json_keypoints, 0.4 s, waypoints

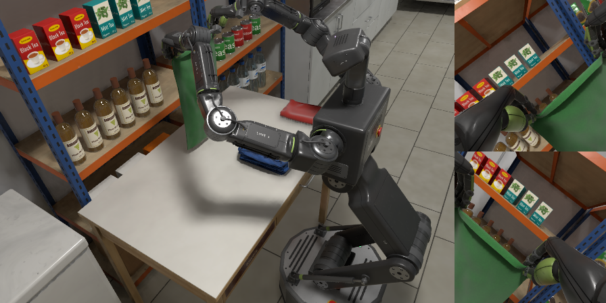R 652 -96 1318, 47 12 -88, 85 20 48, 0, tips 17 39 125, 22 53 127, 5 53 126, -12 47 121, -28 49 110. L 651 138 1320, 48 -13 -87, -84 21 -49, 0, tips 14 -45 124, 22 -55 126, 1 -50 126, -13 -47 122, -28 -49 110. Base. Camera -252 1024 1872, 48 -60 -64, -82 -56 -10
{"right": {"points": [595.7, -110.3, 1423.6, 643.0, -98.3, 1313.5, 660.1, -94.3, 1323.1], "thumb": [16.6, 39.0, 124.9], "index": [21.8, 53.3, 126.5], "middle": [5.3, 52.9, 125.6], "ring": [-12.2, 46.9, 121.4], "little": [-27.5, 48.8, 109.7]}, "left": {"points": [593.9, 153.2, 1424.2, 642.7, 140.1, 1314.8, 659.5, 135.9, 1324.7], "thumb": [14.5, -44.8, 123.9], "index": [22.0, -55.2, 126.1], "middle": [1.5, -50.1, 125.6], "ring": [-12.9, -46.7, 122.0], "little": [-28.0, -48.9, 109.7]}, "base": [0.0, 0.0, 0.000]}

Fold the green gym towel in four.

{"right": {"points": [595.6, -110.7, 1423.7, 643.0, -98.7, 1313.7, 660.1, -94.6, 1323.3], "thumb": [19.5, 75.2, 105.2], "index": [19.4, 31.2, 116.1], "middle": [4.7, 43.0, 120.4], "ring": [-12.2, 46.8, 121.4], "little": [-27.6, 48.8, 109.7]}, "left": {"points": [593.9, 153.4, 1424.3, 642.6, 140.4, 1314.9, 659.5, 136.2, 1324.8], "thumb": [20.1, -78.1, 105.3], "index": [19.0, -35.0, 117.0], "middle": [4.7, -39.7, 120.1], "ring": [-12.9, -46.6, 122.0], "little": [-27.9, -48.9, 109.7]}}
